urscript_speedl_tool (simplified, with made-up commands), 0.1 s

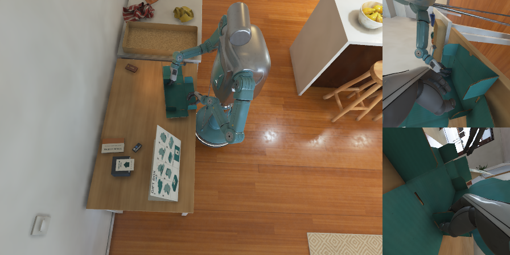R -83 1519 1061, -44 90 -6, 5 -4 -100, 0, tips 14 40 123, 21 52 126, 4 53 124. L 77 1429 842, -66 74 -11, 25 8 -96, 21, tips 16 -31 123, 21 -65 124, 4 -68 125. Base. Camera 1544, 6 91 41, 100 -6 0

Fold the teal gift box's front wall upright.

right: speedl(in_tool([0.000, 0.000, 0.000, 0.00, 0.00, 0.00]), a=5)
right: rq_move(255)
right: set_thumb([0.000, 0.000, 0.000])
right: set_index([0.000, 0.000, 0.000])
right: set_middle([0.000, 0.000, 0.000])
left: speedl(in_tool([0.050, 0.026, 0.014, 0.02, -0.06, 0.14]), a=5)
left: rq_move(175)
left: set_thumb([0.000, 0.000, 0.000])
left: set_index([0.000, 0.000, 0.000])
left: set_middle([0.000, 0.000, 0.000])
set_base([0.000, 0.000, 0.00])
